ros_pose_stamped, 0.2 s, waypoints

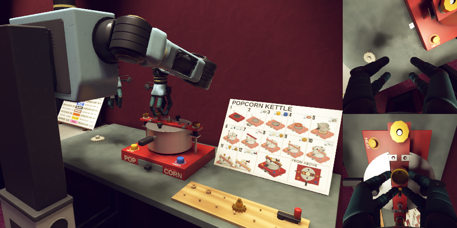R 465 -20 1027, 0 0 -100, 100 0 0, 28, tips 19 -22 131, 19 22 131, -19 12 128, -19 -10 128. L 406 217 1052, 0 1 -100, -50 -86 -1, 41, tips 18 28 131, 19 -29 131, -19 -28 131, -19 28 131. Base. Camera -400 -687 1301, 79 56 -25, 57 -82 -1
right_pose: {position: {x: 0.4655, y: -0.0203, z: 1.0271}, orientation: {x: 0.708, y: 0.707, z: -0.001, w: 0.000}}
right_gripper: {position: 0.0282}
right_thumb: {thumb_x: 0.0186, thumb_y: -0.0223, thumb_z: 0.1310}
right_index: {index_x: 0.0186, index_y: 0.0221, index_z: 0.1309}
right_middle: {middle_x: -0.0186, middle_y: 0.0115, middle_z: 0.1281}
right_ring: {ring_x: -0.0186, ring_y: -0.0098, ring_z: 0.1279}
left_pose: {position: {x: 0.4064, y: 0.2170, z: 1.0518}, orientation: {x: -0.966, y: 0.260, z: 0.001, w: 0.003}}
left_gripper: {position: 0.0405}
left_thumb: {thumb_x: 0.0183, thumb_y: 0.0281, thumb_z: 0.1309}
left_index: {index_x: 0.0186, index_y: -0.0286, index_z: 0.1310}
left_middle: {middle_x: -0.0186, middle_y: -0.0276, middle_z: 0.1307}
left_ring: {ring_x: -0.0186, ring_y: 0.0278, ring_z: 0.1307}
base: {forward: 0.0000, left: 0.0000, turn_left: 0.000}

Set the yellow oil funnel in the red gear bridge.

right_pose: {position: {x: 0.4653, y: -0.0209, z: 1.0214}, orientation: {x: 0.708, y: 0.707, z: 0.000, w: 0.000}}
right_gripper: {position: 0.0133}
right_thumb: {thumb_x: 0.0186, thumb_y: -0.0151, thumb_z: 0.1289}
right_index: {index_x: 0.0186, index_y: 0.0089, index_z: 0.1266}
right_middle: {middle_x: -0.0186, middle_y: 0.0131, middle_z: 0.1281}
right_ring: {ring_x: -0.0186, ring_y: -0.0113, ring_z: 0.1279}
left_pose: {position: {x: 0.4065, y: 0.2172, z: 1.0517}, orientation: {x: -0.966, y: 0.260, z: 0.001, w: 0.004}}
left_gripper: {position: 0.0404}
left_thumb: {thumb_x: 0.0184, thumb_y: 0.0284, thumb_z: 0.1309}
left_middle: {middle_x: -0.0186, middle_y: -0.0271, middle_z: 0.1307}
left_ring: {ring_x: -0.0186, ring_y: 0.0275, ring_z: 0.1306}
